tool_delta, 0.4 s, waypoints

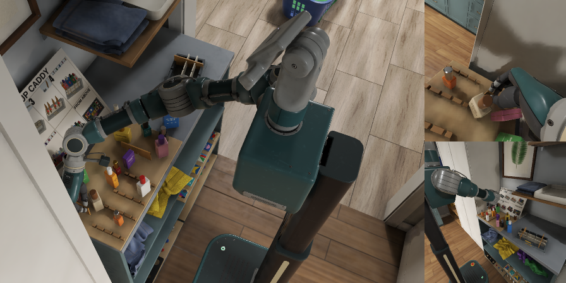R -319 1265 560, 16 98 -7, -39 0 -92, 2, tips 15 38 125, 24 55 126, 7 53 126, -10 41 66, -21 39 60. Base. Camera 1321, 5 84 54, 100 -6 0

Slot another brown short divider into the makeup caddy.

R501500494500500500498t501508498i499498499m499495498r500500497l500500497 B500500500
